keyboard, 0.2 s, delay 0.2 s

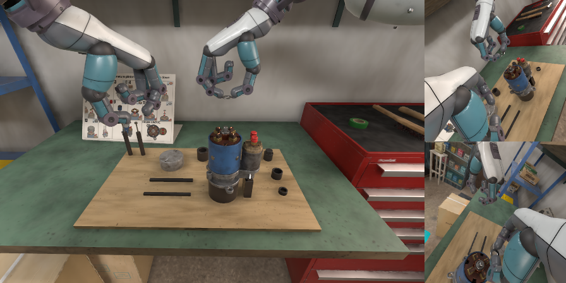R 31 132 412, 0 100 -3, -99 1 13, 6, tips 24 38 134, 27 73 136, 9 56 81. L -137 140 312, 0 100 1, -55 1 -84, 12, tips 24 -36 133, 26 -81 136, 9 -55 92. Base. Camera 436, 0 52 86, 100 0 0

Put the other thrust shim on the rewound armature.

R> f17 q1 x6 thumb -1 -1 0 middle 0 -1 3
